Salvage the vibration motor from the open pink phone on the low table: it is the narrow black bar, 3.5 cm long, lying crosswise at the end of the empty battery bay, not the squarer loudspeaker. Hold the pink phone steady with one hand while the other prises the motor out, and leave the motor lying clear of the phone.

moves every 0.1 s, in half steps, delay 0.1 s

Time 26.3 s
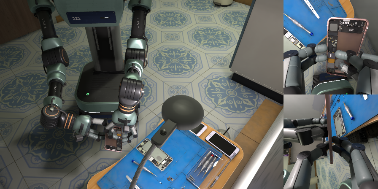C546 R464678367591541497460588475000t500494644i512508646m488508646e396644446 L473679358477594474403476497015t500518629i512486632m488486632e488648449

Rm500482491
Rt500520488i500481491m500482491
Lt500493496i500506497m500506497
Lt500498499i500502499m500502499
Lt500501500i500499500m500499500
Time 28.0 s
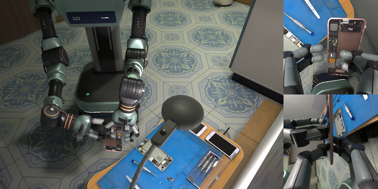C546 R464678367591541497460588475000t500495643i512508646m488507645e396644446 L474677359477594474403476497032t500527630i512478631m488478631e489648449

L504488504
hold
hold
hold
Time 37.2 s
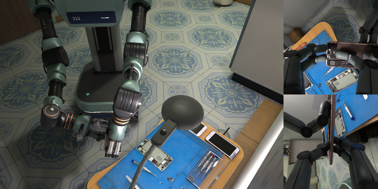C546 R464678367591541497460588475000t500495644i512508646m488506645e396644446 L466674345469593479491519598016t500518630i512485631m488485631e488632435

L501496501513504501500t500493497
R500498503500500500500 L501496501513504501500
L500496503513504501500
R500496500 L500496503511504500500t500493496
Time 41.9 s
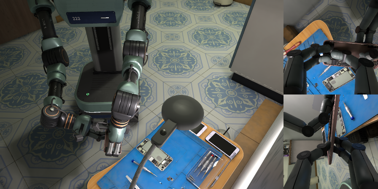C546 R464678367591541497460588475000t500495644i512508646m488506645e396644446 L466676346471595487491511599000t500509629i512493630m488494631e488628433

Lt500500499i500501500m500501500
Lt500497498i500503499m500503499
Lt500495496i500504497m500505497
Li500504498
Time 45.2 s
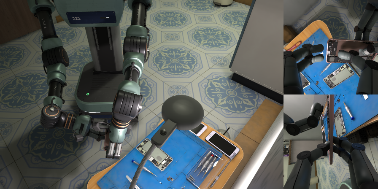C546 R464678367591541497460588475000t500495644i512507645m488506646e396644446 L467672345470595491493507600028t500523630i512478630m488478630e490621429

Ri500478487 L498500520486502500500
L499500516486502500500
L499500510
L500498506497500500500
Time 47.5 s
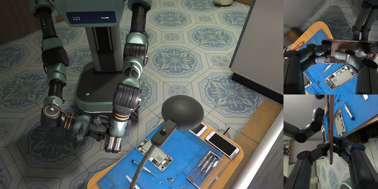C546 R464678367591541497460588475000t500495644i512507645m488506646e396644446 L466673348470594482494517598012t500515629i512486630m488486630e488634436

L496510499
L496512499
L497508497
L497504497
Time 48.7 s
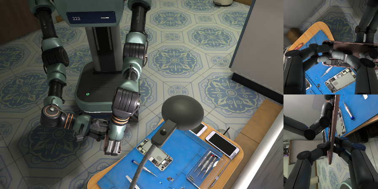C546 R464678367591541497460588475000t500495644i512508646m488505645e396644446 L466676347470594482494517598004t500511630i512490631m488490631e488633436

Lt500496497i500504497m500504497
Lt500495496i500505496m500505496
Li500505497m500505497
Lt500494497i500506497m500506497
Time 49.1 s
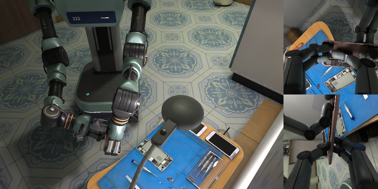C546 R464678367591541497460588475000t500495644i512508646m488505645e396644446 L466676347470594482494517598004t500511629i512490631m488490631e488633436

hold
hold
L500496503
L500494503
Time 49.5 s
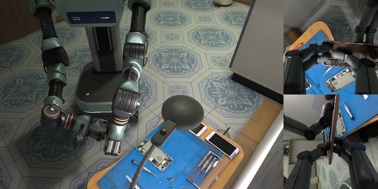C546 R464678367591541497460588475000t500495644i512508646m488505645e396644446 L466676347470594482494517598004t500511629i512490631m488490631e488633436

L502492504
L502490504
L504486504
L504482504
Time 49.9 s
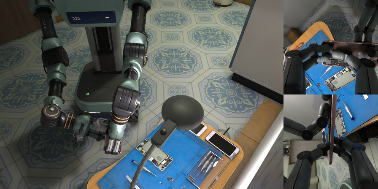C546 R464678367591541497460588475000t500495644i512508645m488506646e396644446 L466674347470594482494517598004t500511630i512490631m488490631e488633436

L507474504
L509470505
L509472505
L506478506
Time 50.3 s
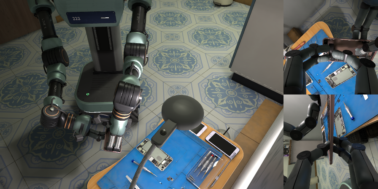C546 R464678367591541497460588475000t500495644i512507645m488506646e396644446 L468669348470594482494517598004t500511630i512490631m488490631e489633436

hold
hold
hold
hold
Ri500478488m500483491 L510498507501496499500
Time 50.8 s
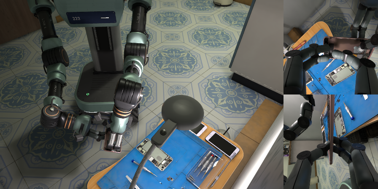C546 R464678367591541497460588475000t500495644i512507645m488506646e396644446 L468668348470594482494517598004t500511630i512490631m488490631e489633436

L520500514506490497500
L539506526508482494500
L552510533510476493500
L562516540511472491500t500493495i500505498
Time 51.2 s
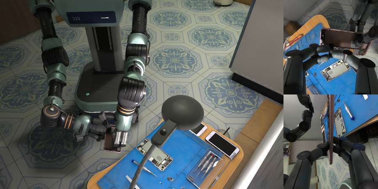C546 R464678367591541497460588475000t500494644i512507645m488506646e396644446 L476669353475595483483512598004t500511630i512490631m488490631e491637439

L566520541511470488500
L566530541511468488500
L569538544511466488500
L567544542511468488500
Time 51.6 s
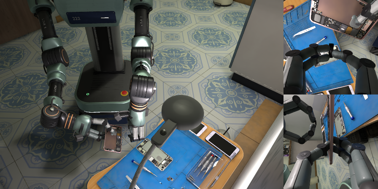C546 R464678367591541497460588475000t500494644i512507645m488506646e396644446 L490676362486598487461507592004t500511630i512490631m488490631e497644445

L567550542510468487500
L566556541507468487500
L565562543507468487500
L562566540507470487500
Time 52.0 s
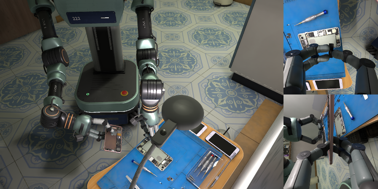C546 R464678367591541497460588475000t500494644i512507645m488506646e396644446 L503686369496599490443506582004t500511630i512490631m488490631e501649450

L556568534505472489500
L543564527503478491500
L529556519501486493500
L514546511
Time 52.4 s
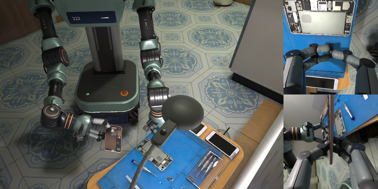C546 R464678367591541497460588475000t500494644i512507645m488506646e396644446 L514700376505600494430508571004t500511630i512490631m488490631e506654457

L503532503499498499500
L499524501
L499514501500500500500
L499508501
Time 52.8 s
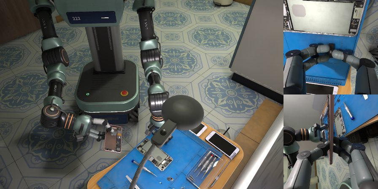C546 R464678367591541497460588475000t500494644i512507645m488506646e396644446 L515708377506600494429509569004t500511630i512490631m488490631e506656459

hold
hold
L500498500
hold
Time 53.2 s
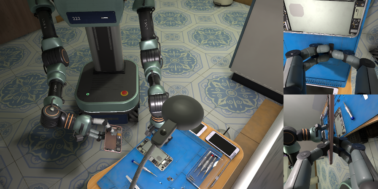C546 R464678367591541497460588475000t500494644i512507645m488506646e396644446 L515708377506600494429509570004t500511630i512490631m488490631e506656459

hold
hold
Lm500505498
hold
L500498500
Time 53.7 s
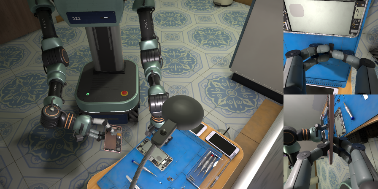C546 R464678367591541497460588475000t500494644i512507645m488506646e396644446 L515709377506600494429509570004t500511630i512490631m488490631e506656459

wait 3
Ri500479488m500483490 L499500501
hold
L499502501
hold
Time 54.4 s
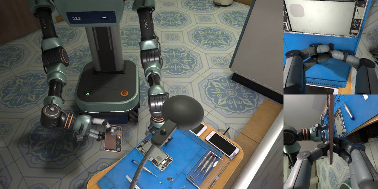C546 R464678367591541497460588475000t500495644i512507645m488506645e396644446 L515709376506600494429509570004t500511629i512490631m488490632e506655459

hold
L500502500t500495497i500504498m500504498
Lt500498499i500502499m500501499
Lt500501500i500499500m500499500
Lt500502500i500498500m500498500
Lt500504500i500496500m500496500
Lt500505500i500495500m500495500
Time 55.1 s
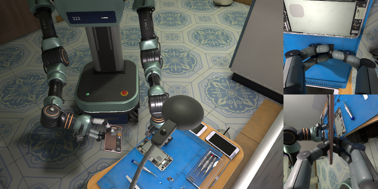C546 R464678367591541497460588475000t500495644i512507645m488506645e396644446 L515709376506600494429509570006t500512629i512489631m488489631e506655459

Lt500507501i500495500m500495500
Lt500507501
Lt500506501i500498499m500498499
hold
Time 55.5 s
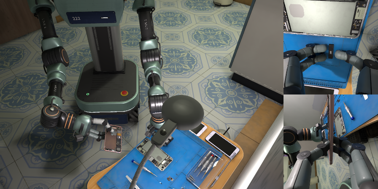C546 R464678367591541497460588475000t500495644i512507645m488506645e396644446 L515709376506600494429509570017t500518629i512484631m488484631e506655459

Lt500503502
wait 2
Lt500501502
hold
Lt500506501i500495500m500495500
L500492503t500509501i500494500m500494500
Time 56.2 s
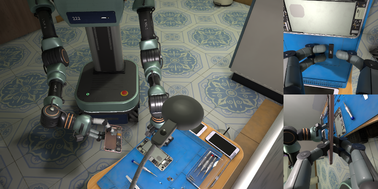C546 R464678367591541497460588475000t500495644i512507645m488506645e396644446 L515709376506600494429508570019t500519629i512483630m488483630e506655459

L499482501
L497466500500498500500t500503500
L491450497499496501500t500498499
L477438492497488506500t500497499
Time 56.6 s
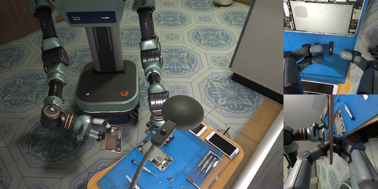C546 R464678367591541497460588475000t500495644i512507645m488506645e396644446 L515704376506600494428508569032t500527630i512478630m488478630e506655459

L464430485497478511500t500497500
L454432481497472514500
L450432480498470517500
L447436480498470517500
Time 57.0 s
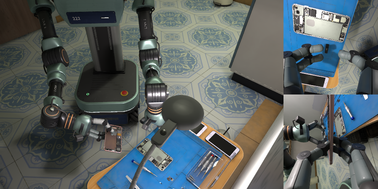C546 R464678367591541497460588475000t500495644i512507645m488506645e396644446 L505689372497600492416502554029t500524630i512477630m488477630e504652454

L449444478499470518500
Ri500480489 L449450478499470518500
L447454480502470518500
L446458478502470518500
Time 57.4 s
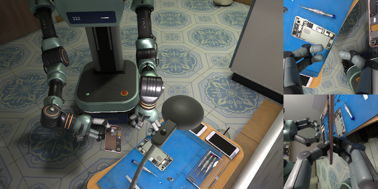C546 R464678367591541497460588475000t500495644i512507645m488506645e396644446 L495679368488599490407492536029t500524630i512477630m488477630e501649449

L449466478502470518500
L447472480502470518500
L450478480502470518500
L450486480505472518500
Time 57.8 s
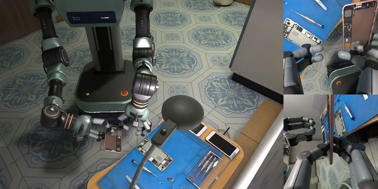C546 R464678367591541497460588475000t500495644i512507645m488506645e396644446 L483672363476596487403477512029t500524630i512477630m488477630e496644444

L453492483506474517500
L467500488503482511500
L483506495500490506500
L493506499
